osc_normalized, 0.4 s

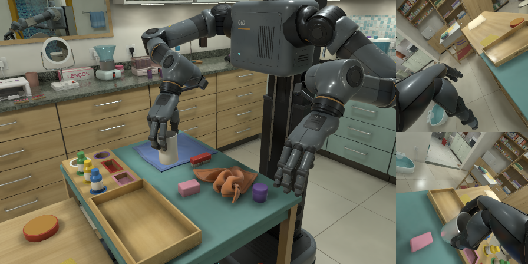R 563 74 183, 1 0 -100, 89 45 1, 51, tips 17 9 124, 26 76 125, 6 77 125, -13 42 56. L 459 436 204, 1 -1 -100, -99 -12 0, 96, tips 17 13 122, 29 -106 123, 6 -107 125, -18 -107 121. Base. Camera 969 755 544, -56 -73 -39, -79 61 -2

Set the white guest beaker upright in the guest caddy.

[0.245, -0.547, -0.006, 0.003, -0.001, -0.011, 0.25, 0.000, 0.000, 0.000, 0.000, 0.000, 0.000, 0.000, 0.000, 0.000, 0.000, 0.000, 0.000, 0.000, 0.000, 0.000, 0.000, 0.000, 0.000, -1.00, 0.000, 0.000, 0.000, 0.000, 0.000, 0.000, 0.000, 0.000, 0.000, 0.000, 0.000, 0.000, 0.000, 0.000, 0.000]
